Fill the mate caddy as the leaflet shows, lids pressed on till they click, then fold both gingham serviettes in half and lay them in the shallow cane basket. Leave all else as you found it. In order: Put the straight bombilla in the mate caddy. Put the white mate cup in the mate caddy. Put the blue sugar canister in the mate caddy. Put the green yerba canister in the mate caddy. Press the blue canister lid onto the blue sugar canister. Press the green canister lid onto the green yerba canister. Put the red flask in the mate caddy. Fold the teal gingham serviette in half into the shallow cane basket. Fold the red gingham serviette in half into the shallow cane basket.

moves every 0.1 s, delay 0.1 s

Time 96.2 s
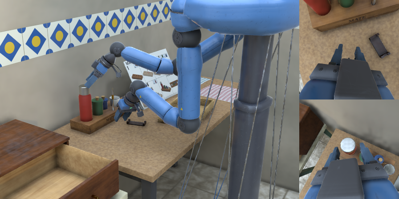C521 R420661713434575501497496600066e535640709 L459704700460584536583517553041e536675623

R554496520514504493500 L502484508494515508500
R554497520514504494500 L500483508495515508500
R553497520515504494500 L498483508495515509500
R553496520516504493500 L496483508495515509500
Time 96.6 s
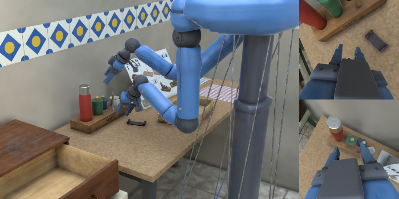C521 R444658721442579521502476597066e547652707 L461697703458583538590532530041e535675624

R554496520516503493500 L494483508496515509500
R554496520516503494500 L493482509496515510500
R553496520516503495500 L493481509496515510500
R553495520516502495500 L493482508496515510500
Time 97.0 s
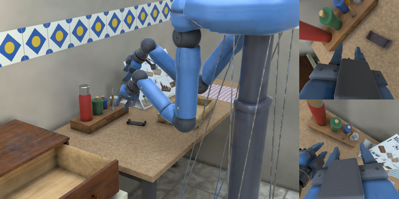C521 R470656731451575544503451587066e563664705 L458689708455579543587548502041e532675628

R552495520516502495500 L492482508496514510500
R546495517515502496500 L492482509496514510500
R534496513512501496500 L493482509496515510500
R521498508507501497500 L493482509496515510500
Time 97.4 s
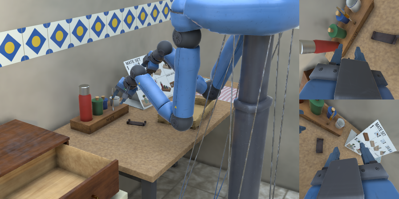C521 R490654738456567560502434575066e574669704 L455682711454575547579559483041e529675631

R509499503503501499500 L492483508495515510500
L492483508495515510500
L493482509496514509500
L493481510496514509500
